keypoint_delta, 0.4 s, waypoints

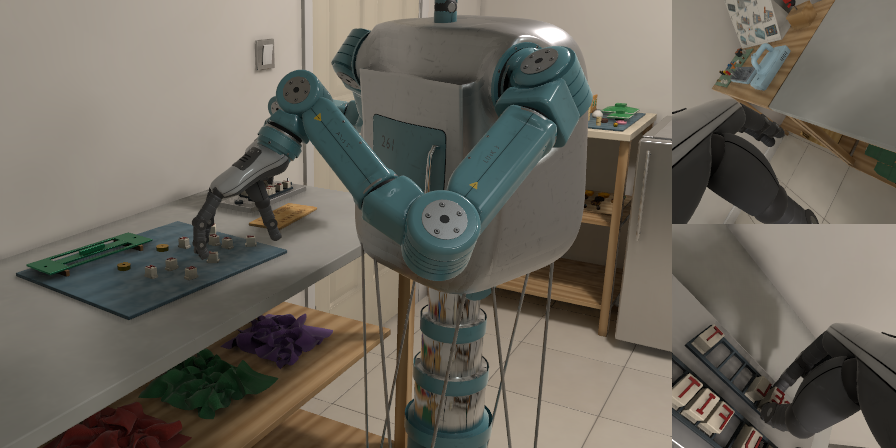R -190 513 1986, 18 98 6, -84 12 52, 6, tips 15 31 124, 16 60 125, 7 45 62. L -140 359 1043, 0 100 0, 84 0 54, 96, tips 15 12 123, 21 -106 124, 4 -106 125. Base. Camera 1406, 0 31 95, 100 0 0

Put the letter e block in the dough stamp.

R496502501487503501497501494t501513496i502488496m500500500 L500500500 B500500500
